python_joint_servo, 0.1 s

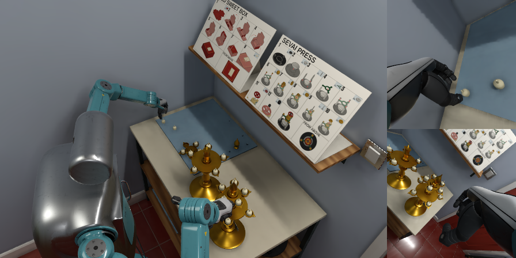R joints 89 52 -43 123 83 -99 38, 428 -203 418, 0 0 -100, 90 44 0, 31, tips 16 15 107, 16 78 107, 6 43 74. L joints 71 87 -100 75 54 -36 77, 379 711 73, 0 0 -100, -51 -86 0, 37, tips 15 -21 125, 24 -73 126, 6 -73 126. Torso joints 327. Base. Camera 239 -687 1347, 16 69 -71, 97 -23 -1
right.servo_j([1.547, 0.911, -0.749, 2.148, 1.451, -1.733, 0.669])
right.gripper.move(0.031)
right.move_thumb(0.016, 0.015, 0.107)
right.move_index(0.016, 0.078, 0.107)
right.move_middle(0.006, 0.043, 0.074)
left.servo_j([1.233, 1.520, -1.743, 1.302, 0.944, -0.630, 1.346])
left.gripper.move(0.037)
left.move_thumb(0.015, -0.021, 0.125)
left.move_index(0.024, -0.073, 0.126)
left.move_middle(0.006, -0.073, 0.126)
torso.move(0.327)
base.move(0.000, 0.000, 0.000)

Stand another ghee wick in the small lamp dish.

right.servo_j([1.548, 0.910, -0.750, 2.147, 1.450, -1.733, 0.669])
right.gripper.move(0.030)
left.servo_j([1.209, 1.498, -1.754, 1.280, 0.928, -0.603, 1.379])
left.move_thumb(0.015, -0.020, 0.124)
